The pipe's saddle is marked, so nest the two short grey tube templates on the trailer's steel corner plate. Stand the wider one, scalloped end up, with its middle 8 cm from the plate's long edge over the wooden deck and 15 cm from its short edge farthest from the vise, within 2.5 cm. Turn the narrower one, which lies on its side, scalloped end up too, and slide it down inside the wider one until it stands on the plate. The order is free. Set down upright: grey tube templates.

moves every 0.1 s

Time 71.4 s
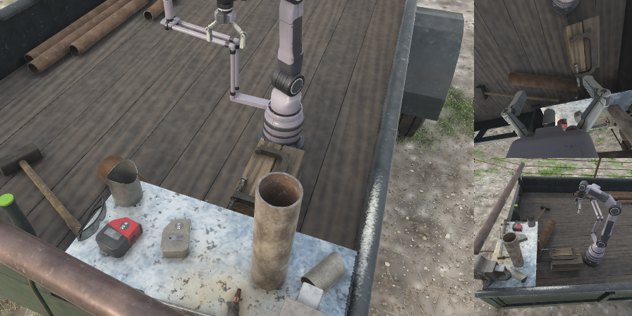C545 R490644512500600500593500464092

hold
R495504494499501501500
R487510484496502504500
R478517472494502506500
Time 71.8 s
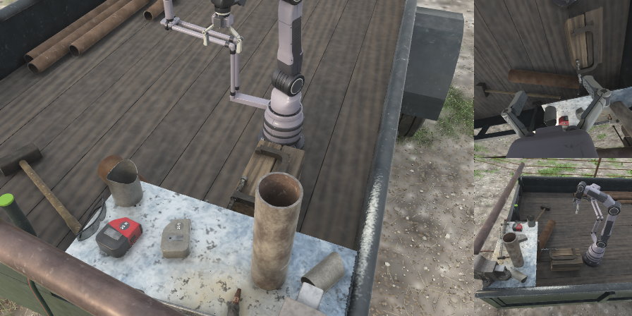C545 R487647508497600497593502462092

R470522462492503508500
R466525457491504509500
R465526455489505510500
R465525455489505509500
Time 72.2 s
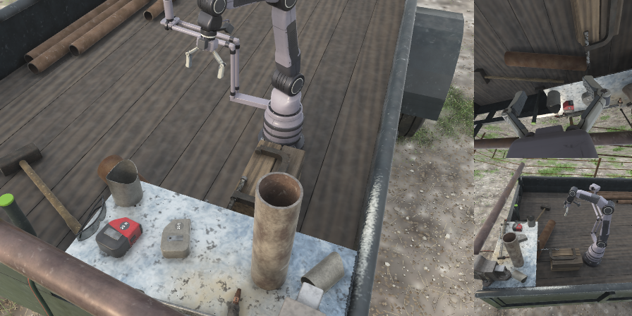C545 R473658490484597484590508456092

R464526453489505509500
R464525454488505509500
R464526454487505509500
R465525455487505508500
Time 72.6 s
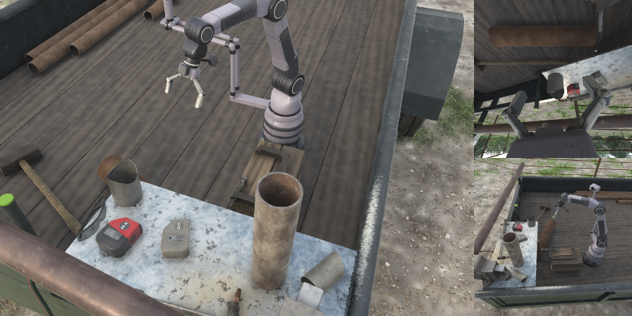C545 R461667473473592472586510450092

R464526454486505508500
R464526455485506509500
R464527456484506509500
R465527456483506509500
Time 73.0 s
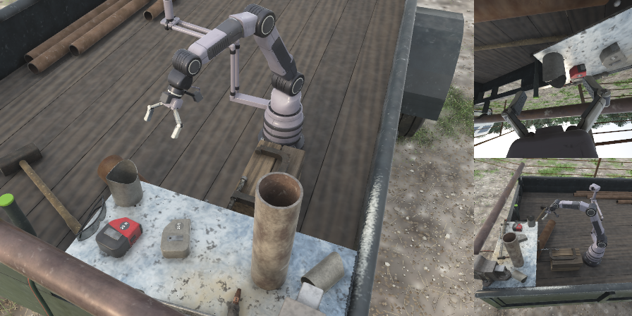C545 R444680452458579455579508440092

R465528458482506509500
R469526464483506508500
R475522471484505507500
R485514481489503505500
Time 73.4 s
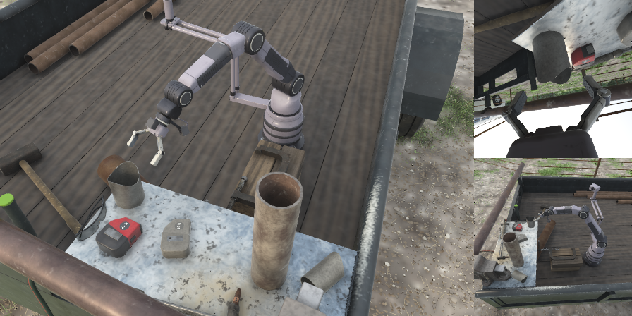C545 R433690438447562442574501433092

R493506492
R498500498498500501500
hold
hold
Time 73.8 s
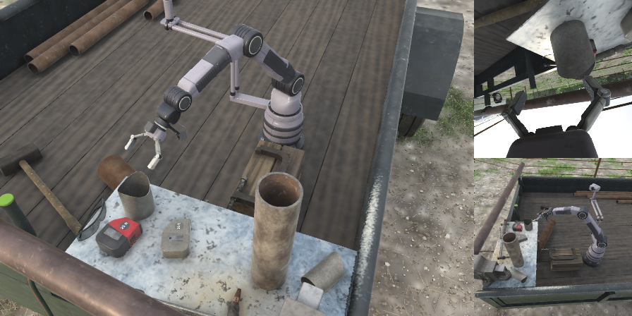C545 R432691437446560441574500432092

hold
hold
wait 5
R505501494500499500500
R511502488500498500500
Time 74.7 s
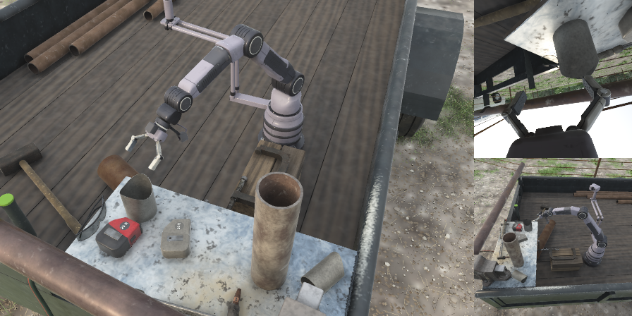C545 R433691435447560440574500433092

R516502483500496500500
R518502480500495500500
R517502481500496500500
R514502485500497500500
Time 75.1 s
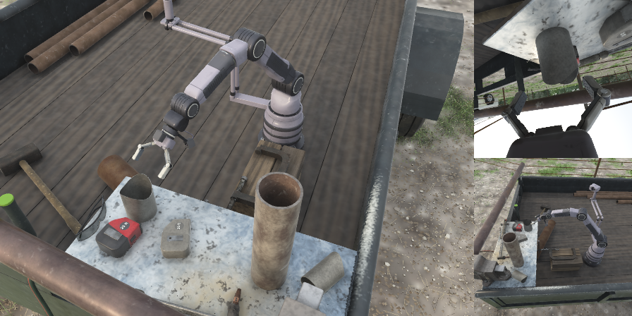C545 R440692428450560438578500437092

R509501491
hold
hold
hold
R495505495
